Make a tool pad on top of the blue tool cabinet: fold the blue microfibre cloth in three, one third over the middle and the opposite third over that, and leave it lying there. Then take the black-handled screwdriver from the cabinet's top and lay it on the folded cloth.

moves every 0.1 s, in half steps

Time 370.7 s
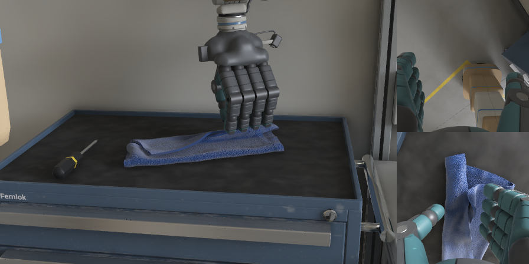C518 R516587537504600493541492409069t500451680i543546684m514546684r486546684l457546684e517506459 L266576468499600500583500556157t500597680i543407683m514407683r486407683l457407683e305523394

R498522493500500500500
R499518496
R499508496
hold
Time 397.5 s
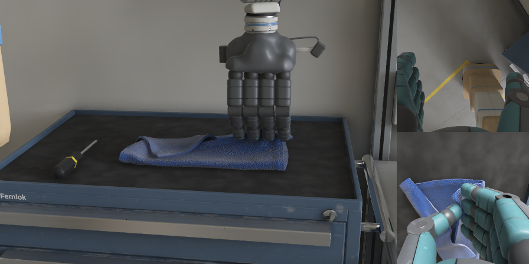C518 R526583503500600492478492403000t500486681i543507684m514507684r486507684l457507684e533463444 L266576468499600500583500556157t500597680i543407683m514407683r486407683l457407683e305523394

R502492482
hold
hold
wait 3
R498492493
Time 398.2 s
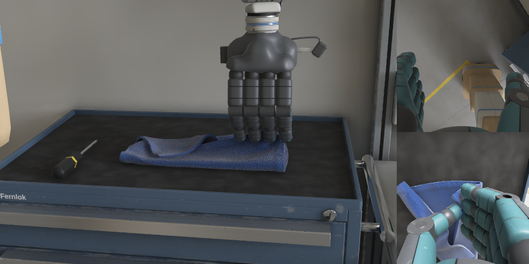C518 R526583502500599489476490403000t500486681i543507684m514507684r486507684l457507684e533464444 L266576468499600500583500556157t500597680i543407683m514407683r486407683l457407683e305523394

hold
hold
R501492492
hold
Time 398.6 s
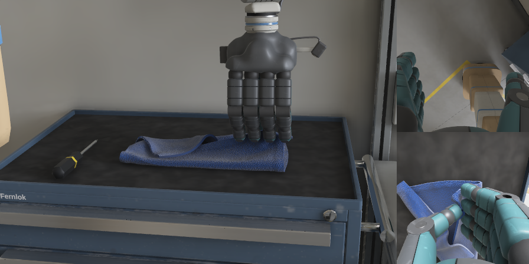C518 R526583502500599490476490403000t500486681i543507684m514507684r486507684l457507684e533463444 L266576468499600500583500556157t500597680i543407683m514407683r486407683l457407683e305523394

hold
hold
R503498503506502500500
R505504510511502499500
